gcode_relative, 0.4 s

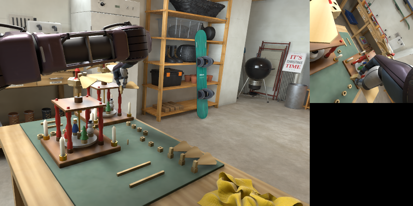R 631 -141 233, 18 -5 -98, 25 97 0, 2, tips 13 28 105, 13 48 105, 5 37 55, -8 35 49, -18 35 44. Base. Camera -209 -584 422, 91 32 -26, 34 -94 6

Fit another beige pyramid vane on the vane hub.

G91 G1 X-68.5 Y41.9 Z50.1 A-0.3 B-1.6 C5.6 S0.0
